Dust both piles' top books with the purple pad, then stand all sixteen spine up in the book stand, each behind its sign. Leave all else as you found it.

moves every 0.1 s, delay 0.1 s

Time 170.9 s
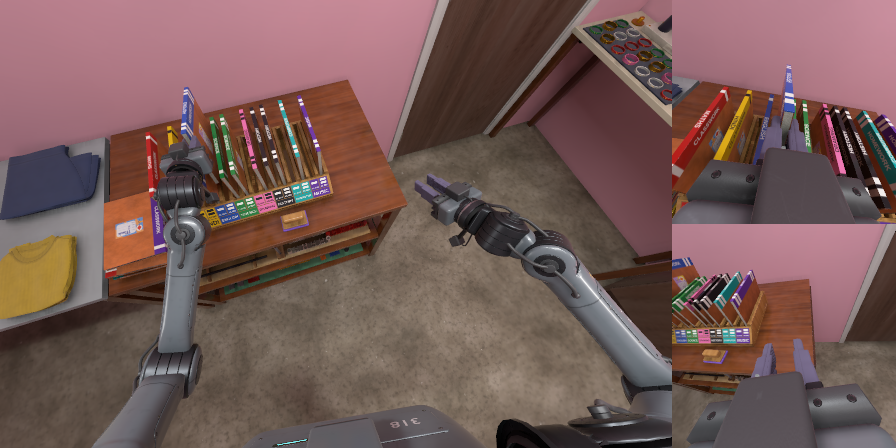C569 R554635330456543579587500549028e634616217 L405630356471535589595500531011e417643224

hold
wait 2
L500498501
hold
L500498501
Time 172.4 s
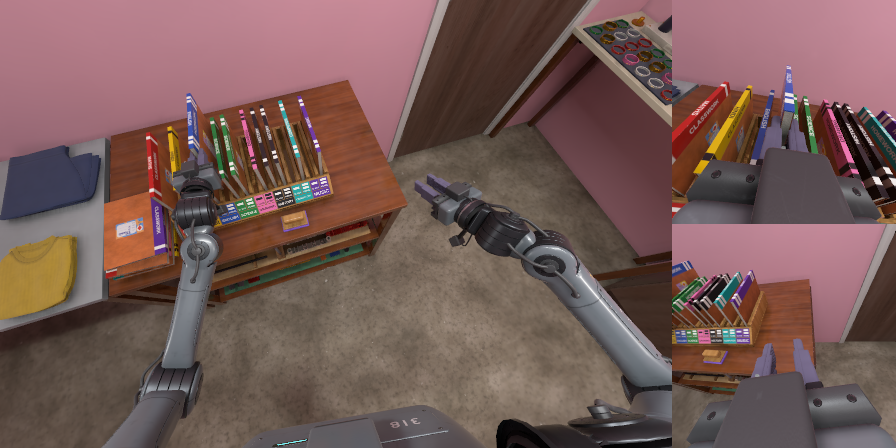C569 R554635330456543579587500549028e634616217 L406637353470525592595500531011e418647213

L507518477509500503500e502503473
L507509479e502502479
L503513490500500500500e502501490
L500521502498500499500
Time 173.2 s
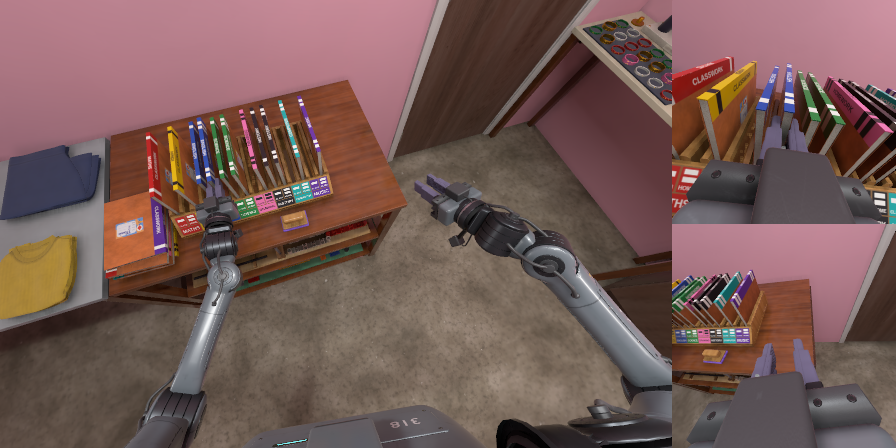C569 R554635330456543579587500549028e634616217 L409657343469513594595500531011e420649203

hold
hold
L501501500500500500516
L501501499
hold
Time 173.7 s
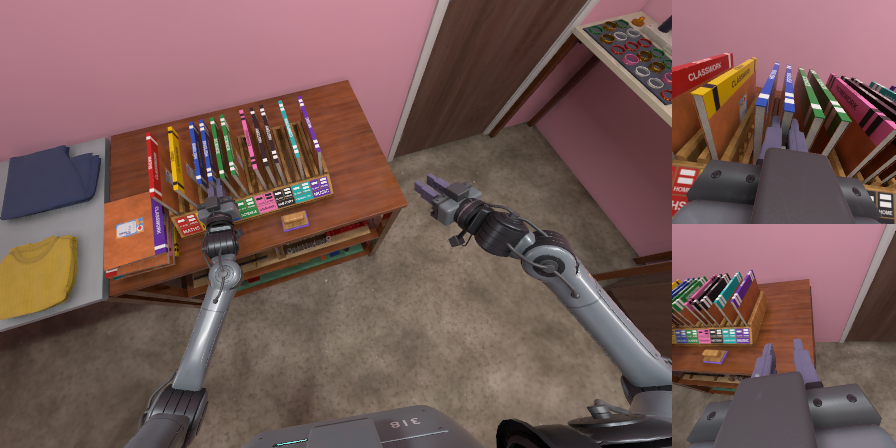C569 R554635330456543579587500549028e634616217 L409660344469514594595500531011e421649203

L501500498
L502500497
L501500497
L501499496
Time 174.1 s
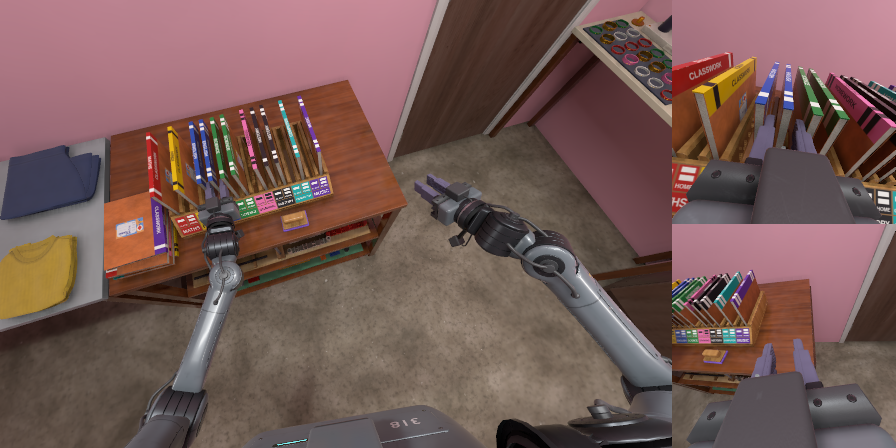C569 R554635330456543579587500549028e634616217 L410660343469514594595500531027e421649203

L501498494
L503499489
L504498484500500501500
L500494477496501506500
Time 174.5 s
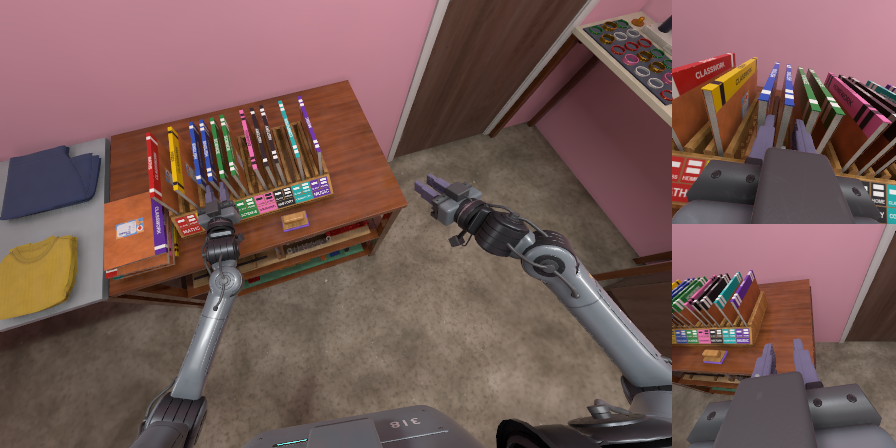C569 R554635330456543579587500549028e634616217 L411659339469514594595500531027e421649200

L494491471492501511500
L487490474490502513500
L484490481490502514500
L483489485490502515500
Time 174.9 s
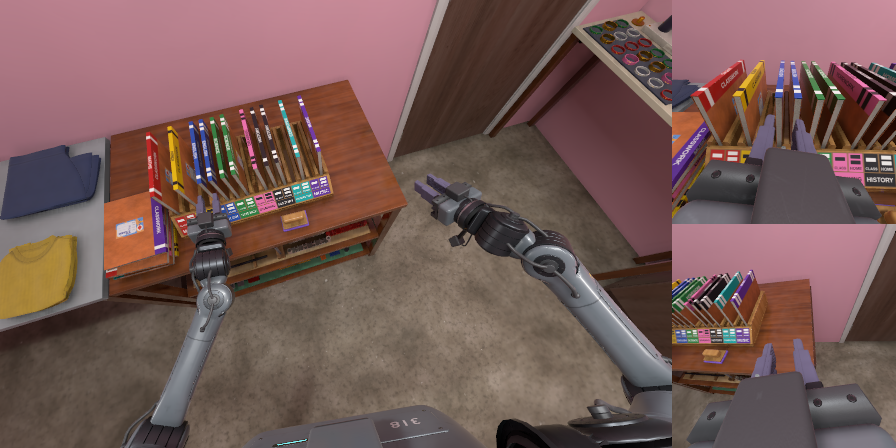C569 R554635330456543578587500549028e634616217 L408656329469519593594516529027e414647190

L483491485489502515500
L480493484489502515500
L477496484490502515500e472483489
L475499484490503515500e470481488
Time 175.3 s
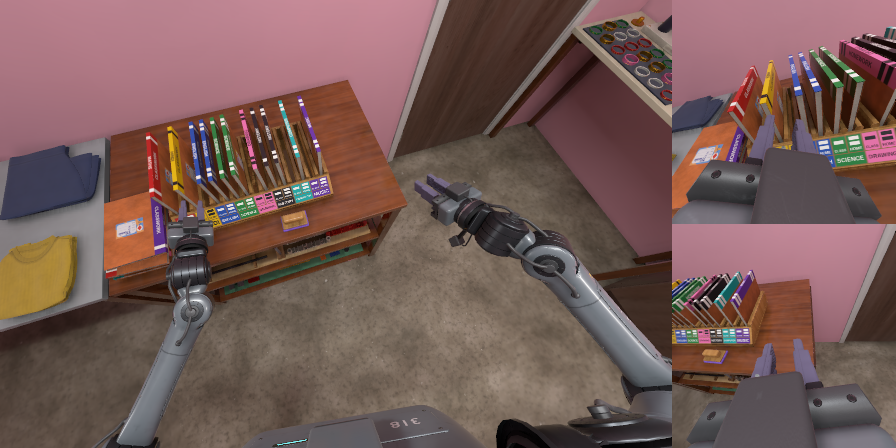C569 R554635330456543579587500549028e634616217 L399652321466527590587545520027e404642185

L472502484490503515500
L469506484490503515500
L466509484491504515500
L462513484491504515500
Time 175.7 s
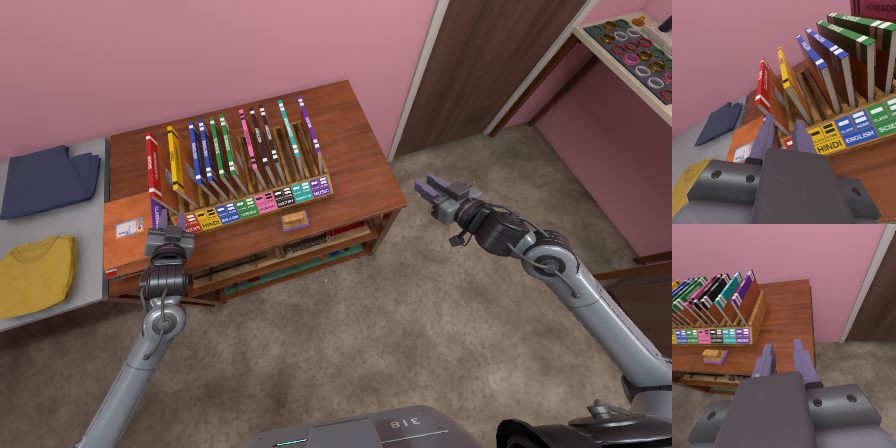C569 R554635330456543579587500549028e634616217 L386653314463532587575566507027e391633179

L459516484491505516500
L458519485492505516500
L456522485492505515500
L455524485492505515500
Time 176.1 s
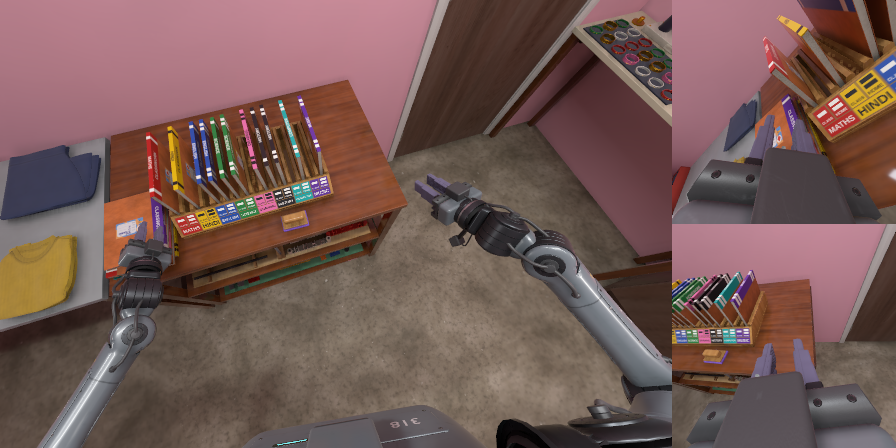C569 R554635330456543579587500549028e634616217 L368661307462534586557582493027e381621174

L455523485493505515500
L457523487492505515500
L461522490492505515500e490488508
L471517500492504515500e494496513
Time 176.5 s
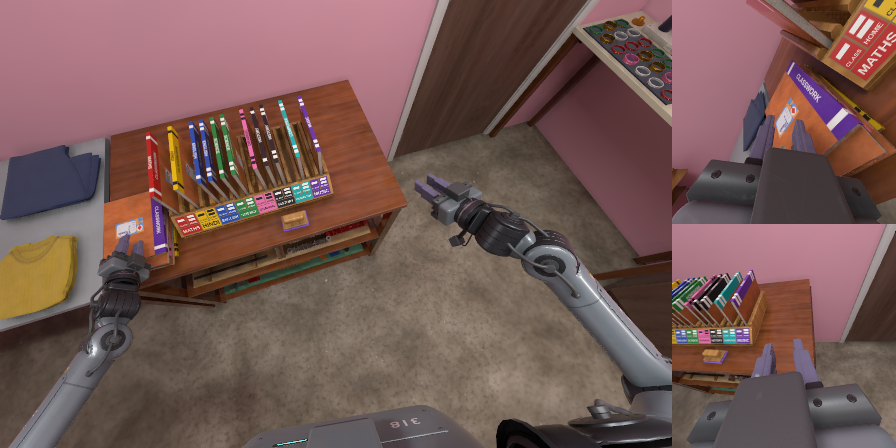C569 R554635330456543579587500549028e634616217 L349671301460536585535591478027e375613173

L483513507492503515500
L493512508494502510500
L498511505496501505500
hold
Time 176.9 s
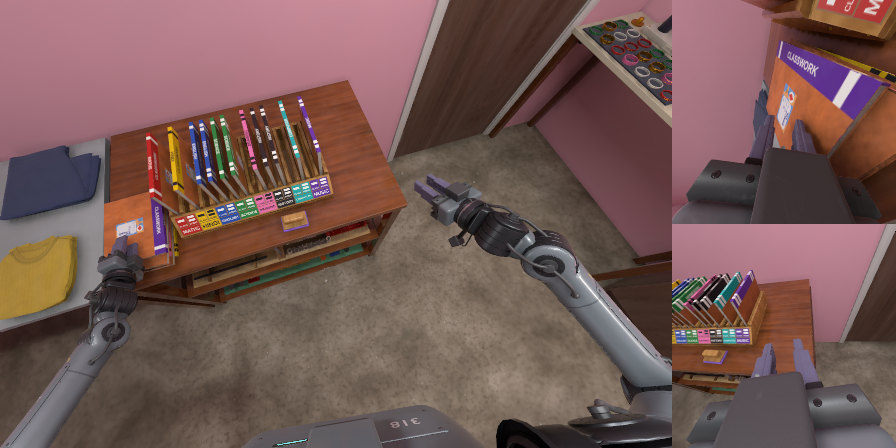C569 R554636330456543579587500549028e634616217 L342677303458537583517593468027e374614179

L500504499
hold
hold
L502504492
L505503485
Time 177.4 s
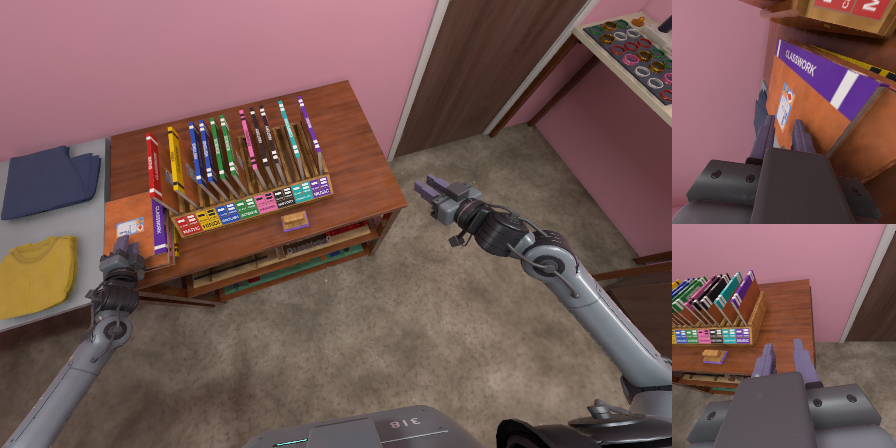C569 R554636330456543579587500549028e634616217 L342677304458536583516593468026e375615180

L508503476
L510504471
L510503472
L509502477
